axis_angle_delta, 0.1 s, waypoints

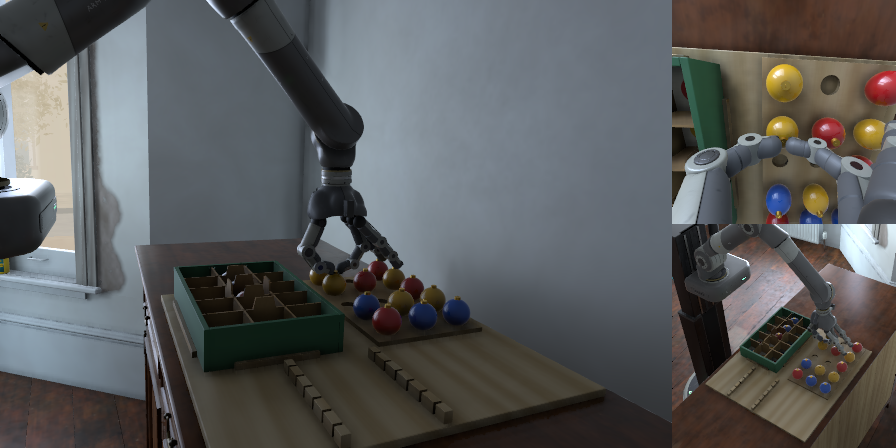R 656 50 1016, 4 0 -100, 100 1 4, 4, tips 0 -15 158, 30 125 157, 0 12 161, -30 124 157. Base. Camera 261 -821 1277, 40 90 -17, 91 -40 5

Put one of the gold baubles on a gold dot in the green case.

position: 0.0 0.0 0.0; rotation: -0.41 0.07 0.91 0.8; gripper: 0.1; thumb: 0.0 0.1 -0.1; index: 0.0 -0.6 0.5; middle: 0.0 -0.3 -0.2; ring: 0.0 -0.6 0.5
base: 0.0 0.0 0.0
